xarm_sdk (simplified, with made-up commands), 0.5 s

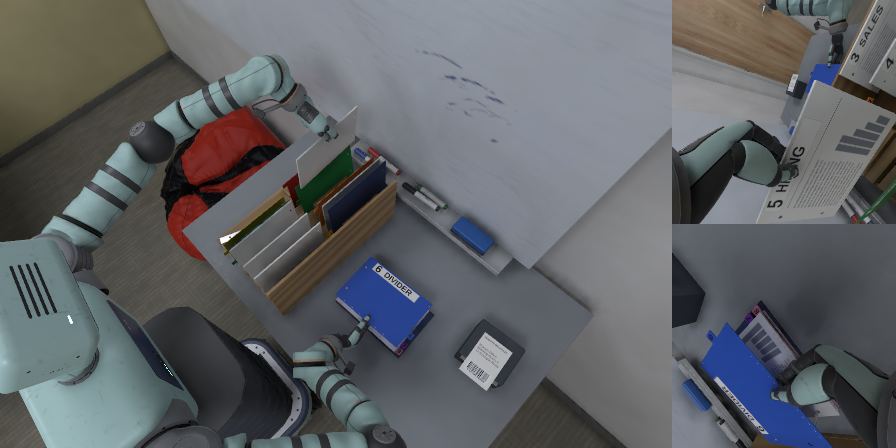R 481 -200 825, 99 10 5, 6 -8 -99, 0, tips 13 36 105, 17 44 105, 5 44 105. L 682 133 1102, 40 0 -92, 1 100 0, 0, tips 13 -34 104, 17 -46 105, 3 -46 105. Base. Camera 308 -381 1872, 26 37 -89, 73 -68 -8
right.set_servo_cartesian([481.2, -199.6, 824.5, -87.2, -5.0, -84.5])
right.set_gripper_position(0)
right.move_thumb(12.8, 35.9, 104.9)
right.move_index(17.3, 44.3, 104.7)
right.move_middle(5.1, 44.1, 105.5)
left.set_servo_cartesian([682.2, 132.6, 1102.1, 179.9, 23.8, 179.6])
left.set_gripper_position(0)
left.move_thumb(12.9, -34.3, 104.4)
left.move_index(17.3, -45.6, 105.4)
left.move_middle(3.3, -46.1, 104.9)
base.move(0.0, 0.0, 0.0)

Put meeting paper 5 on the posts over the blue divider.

right.set_servo_cartesian([481.3, -200.9, 820.5, -87.2, -5.1, -84.5])
right.move_thumb(17.7, 67.9, 86.9)
right.move_index(16.3, 26.3, 94.9)
right.move_middle(4.1, 31.4, 98.5)
left.set_servo_cartesian([683.1, 132.4, 1102.4, 180.0, 23.8, 179.6])
left.move_thumb(15.0, -51.9, 97.1)
left.move_index(16.7, -35.1, 101.1)
left.move_middle(3.6, -40.7, 102.3)
